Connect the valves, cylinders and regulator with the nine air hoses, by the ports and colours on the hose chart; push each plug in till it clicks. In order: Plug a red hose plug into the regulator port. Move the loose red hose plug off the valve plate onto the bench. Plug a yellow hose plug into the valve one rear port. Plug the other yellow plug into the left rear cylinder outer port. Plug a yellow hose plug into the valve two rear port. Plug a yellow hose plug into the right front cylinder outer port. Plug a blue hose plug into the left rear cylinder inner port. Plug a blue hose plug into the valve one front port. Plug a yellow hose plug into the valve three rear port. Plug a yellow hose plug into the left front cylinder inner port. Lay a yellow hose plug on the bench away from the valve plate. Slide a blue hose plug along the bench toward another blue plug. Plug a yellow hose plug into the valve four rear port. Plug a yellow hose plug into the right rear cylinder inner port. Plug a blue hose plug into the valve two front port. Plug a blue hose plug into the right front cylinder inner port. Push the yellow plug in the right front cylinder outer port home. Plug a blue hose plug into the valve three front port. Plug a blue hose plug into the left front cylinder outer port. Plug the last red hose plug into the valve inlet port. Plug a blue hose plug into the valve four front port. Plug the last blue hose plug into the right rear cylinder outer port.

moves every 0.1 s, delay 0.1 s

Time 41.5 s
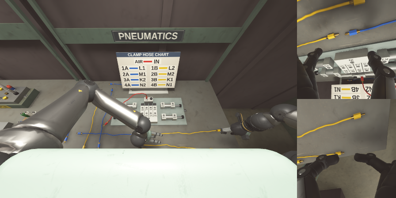C557 R631668290500600500599500488027t500477629i523602629m500522630r477600631e647550233 L498677292513594532405502532109t500562649i523397629m500435649r477399631e434587314 E500557

Lm500497499
hold
L487501502499501501500t500498499m500504500r500498498
L467504507497503502500t500494499m500507500
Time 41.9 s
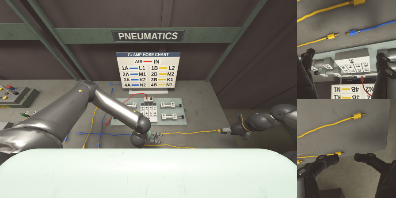C557 R631668290500600500599500488027t500477629i523602629m500522630r477600631e647550233 L498677292513594532405502532126t500575645i523397629m500426647r477399631e433587314 E500557

L452506511495504502500t500491500m500510500
L447506513494504502500t500490500m500510500
L449506512494504502500t500490500m500510500e439475483
L450506512494504502500t500492500m500511500e446475480
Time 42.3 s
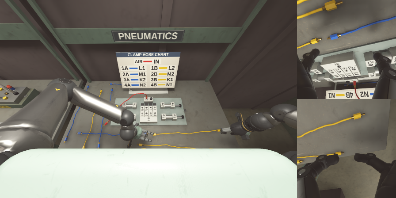C557 R631668290500600500599500488027t500477629i523602629m500522630r477600631e647550233 L481679297512596525407502537111t500566645i523397629m500437647r477400631e409580310 E500557

L451506512494504502500t500494500m500511500e452478476
L451506512494504502500t500494500m500511500e452485469
L450506512494504502500t500493499m500511497e457490466
L448507512494505502500t500493499m500511492
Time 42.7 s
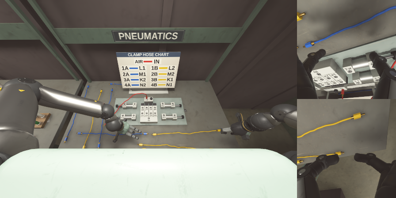C557 R631668290500600500599500488027t500477629i523602629m500522630r477600631e647550233 L460682302510598517409502542090t500558646i523397629m500450647r477400631e387572299 E500557

L450507512494505502500t500492499m500511488
L451506513494504502500t500492499m500510487
L452506513494504502500t500491496m500510491
L451507513494504502500t500490492m500510495e485497481
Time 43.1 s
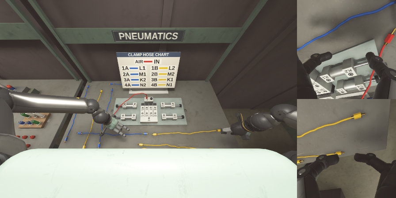C557 R632668290500600500599500488027t500477629i523602629m500522630r477600631e648550233 L439685308509599507413504549066t500550645i523397629m500465635r477400631e375567287 E500557

L450507513494504501500t500490490m500511499e489499484
L450506512494504501500t500490487m500511500e494496492
L462504510496503501500t500491490m500505500
L482502504498501501500t500492494m500505500
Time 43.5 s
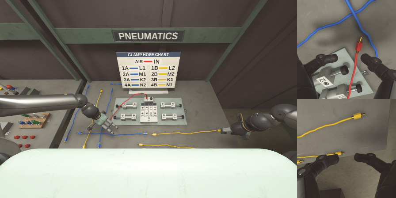C557 R631668290500600500599500488027t500477629i523602629m500522630r477600631e648550233 L417688314507600498416507554041t500536635i523397629m500478631r477400631e370564281 E500557

L496500500t500493499
Lt500494501
Lt500493501
Lt500494500
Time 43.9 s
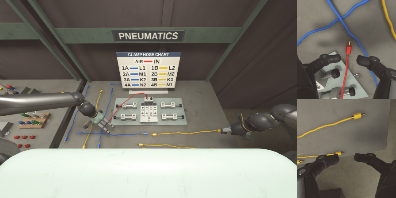C557 R631668290500600500599500488027t500477629i523602629m500522630r477600631e648550233 L412688315506600496417508555027t500527629i523397629m500482631r477400631e370564280 E500557

Lt500495500
L500500499t500495500
Lt500500499m500503499r500498498
Lt500496497i500502502m500509496r500500499
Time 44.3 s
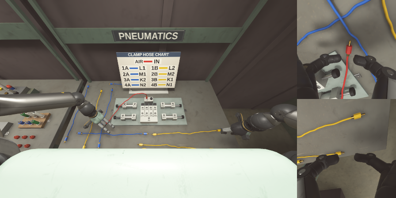C557 R632667290500600500599500488027t500477629i523602629m500522630r477600631e648550233 L412688315506600496416507554021t500522629i523397629m500483631r477400631e370564280 E500557

Lt500498500i500501500m500500499r500498498
Lm500497501
L501503502t500499501i500498498r500497498
L507518512500502500500i500498498
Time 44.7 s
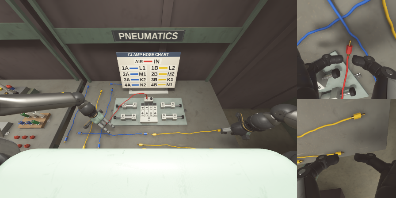C557 R631668290500600500599500488027t500477629i523602629m500522630r477600631e648550233 L412688314506600496416507554016t500519629i523400632m500485629r477402633e370564280 E500557

L512532521500503500500r500496496
L510529518i500496496r500497497
L505518509i500496496r500498498
L501513501
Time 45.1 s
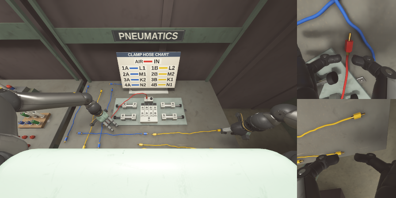C557 R631668290500600500599500488027t500477629i523602629m500522630r477600631e648550233 L416699321506600495418508557018t500519629i523401633m500483631r477398630e377571289 E500557

L499512498
L498508498
hold
hold
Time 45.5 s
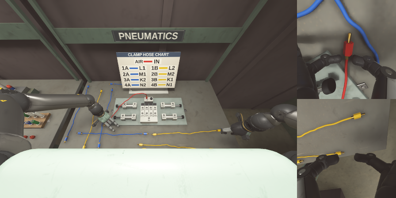C557 R631667290500600500599500488027t500477629i523602629m500522630r477600631e648550233 L416704322506600496418508557017t500519629i523401633m500484629r477398629e379574290 E500557

hold
Lt500498500m500500502
Lt500495500m500503501
hold
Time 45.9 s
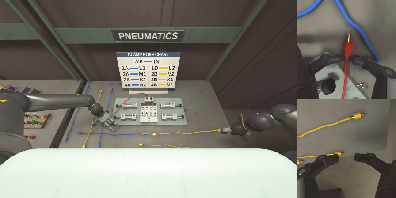C557 R631668290500600500599500488027t500477629i523602629m500522630r477600631e648550233 L416704322507600496418508557017t500518629i523401633m500484629r477398629e379574290 E500557

Lt500496500m500504501
Lt500496500m500503501
Lm500503501
Lt500496500m500504501
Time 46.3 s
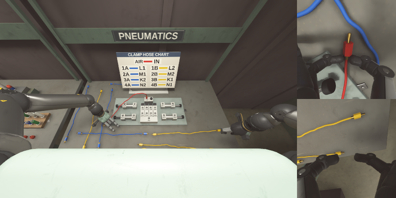C557 R631668290500600500599500488027t500477629i523602629m500522630r477600631e648550233 L416704322507600496418508557008t500514629i523401633m500488630r477398629e379574290 E500557

Lt500496500
Lt500498498i500497497m500504498
Lt500490493i500499499m500516490r500505504
Lt500483487i500502502m500526480r500506505
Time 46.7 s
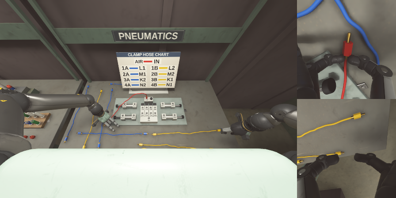C557 R631668290500600500599500488027t500477629i523602629m500522630r477600631e648550233 L416704322507600496418508557004t500511630i523401633m500489630r477398629e379574290 E500557

Lt500482486i500504503m500528478r500506505
Li500505504r500506505
Li500505504m500527479r500506505
L499500500i500505504r500507505
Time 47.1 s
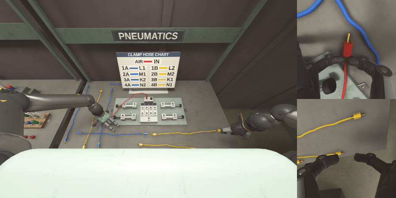C557 R631668290500600500599500488027t500477629i523602629m500522630r477600631e648550233 L416704322507600496418508557001t500509627i523406636m500491629r477404635e379574290 E500557

L499491500
L498480501501501501500r500507504
L495474507501503501500t500483488r500507504
L492474513501506500500t500486490i500501500m500524483r500507504e497482503
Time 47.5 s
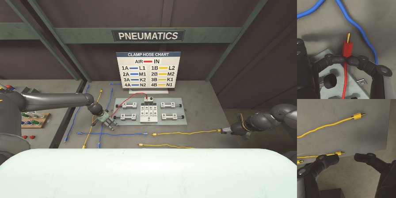C557 R631668290500600500599500488027t500477629i523602629m500522630r477600631e648550233 L416700322506600496418507557000t500509627i523412641m500491629r477410639e378572289 E500557

L485478525503512501500t500489493i500502501m500519488r500507504
L479482537504518501500t500492495m500515492r500507504
L477484542504520502500i500497498r500506503
L477486544504521502500t500489493i500495497m500519488e509496511
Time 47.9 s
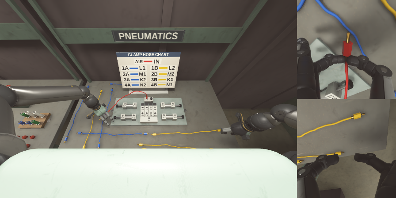C557 R631668290500600500599500488027t500477629i523602629m500522630r477600631e648550233 L410690333505600499429504571001t500509628i523417644m500490630r477418644e377565291 E500557

L482493545504521502500t500487491m500521485e514502514
L486501546505520502500t500485490i500495497m500524483
L491508548505520503500t500484488m500526480
L493513549504521504500t500482486m500528477
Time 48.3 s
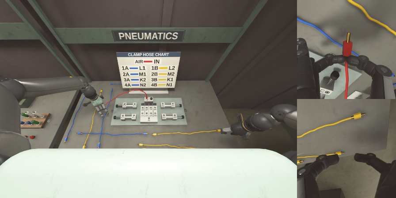C557 R632668289500600500599500488027t500477629i523602629m500522630r477600631e648550233 L402687353502600505455497589001t500509628i523414642m500491630r477422645e383565296 E500557

L496515547504520504500
L496515545504518503500
L497514530503513502500
L499513514503507502500
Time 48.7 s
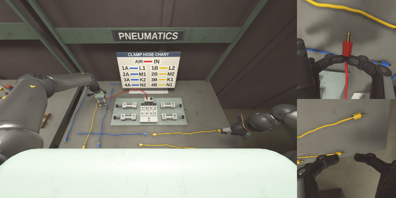C557 R631668289500600500599500488027t500477629i523602629m500522630r477600631e648550232 L399694373500599510483490598000t500509628i523412641m500491630r477422645e400573307 E500557

L499514503t500483488m500527479r500501500
L499514499t500485489m500525482
L499511498t500488492i500501500m500521487r500504501
L500510497t500486490i500501500m500523484r500504502
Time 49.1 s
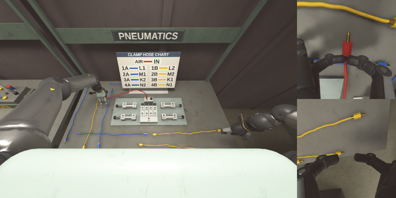C557 R631668289500600500599500488027t500477629i523602629m500522630r477600631e648550233 L398698378499599512490488599000t500509628i523412641m500491630r477420644e409580310 E500557

Lt500484489i500499499m500525481r500503502
Lt500483487i500503502m500528478
Lt500482486i500505503m500529476r500503502
Li500504502
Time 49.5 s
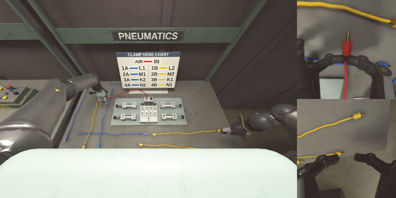C557 R631668290500600500599500488027t500477629i523602629m500522630r477600631e647550233 L398699378500599510490490599000t500509628i523413641m500491630r477419643e411581310 E500557

Li500501500
Li500501500
L500508497t500483487i500500499m500527478r500501501
L499503497t500491492i500493496m500518487r500493497
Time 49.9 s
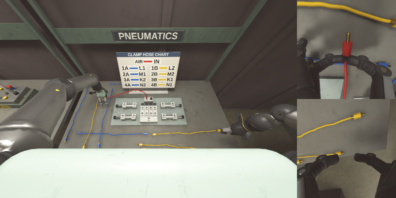C557 R631668290500600500599500488027t500477629i523602629m500522630r477600631e647550233 L398699378500599510490490599000t500509628i523417643m500491630r477420644e411581310 E500557

L499501496t500502499i500485490m500502497r500486492
L499501497t500508501i500484489m500494500r500482489
L499497498t500508501i500487490m500493501r500484488
L499489498t500507500m500493501r500486489
